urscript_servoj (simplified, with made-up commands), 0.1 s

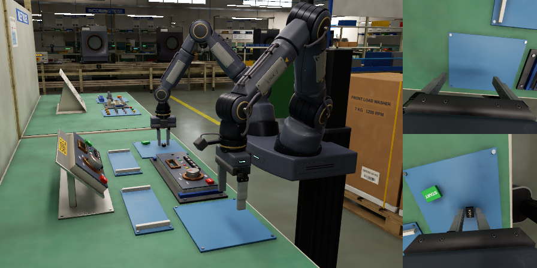R joints 3 39 -26 104 -4 33 77, 430 -359 846, -1 0 -100, -99 12 1, 28. L joints 26 29 -3 93 -22 50 -15, 439 435 920, 0 0 -100, 1 -100 0, 110. Torso joints 538. Base. Camera 795 1245 1302, -31 -92 -24, -95 32 1
right: servoj([0.0567, 0.6752, -0.4591, 1.8104, -0.0732, 0.5720, 1.3406])
right: rq_move(191)
left: servoj([0.4557, 0.4981, -0.0440, 1.6319, -0.3759, 0.8728, -0.2617])
left: rq_move(1)
set_torso([0.538])
set_base([0.000, 0.000, 0.0000])

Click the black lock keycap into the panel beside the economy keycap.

right: rq_move(235)
left: rq_move(0)
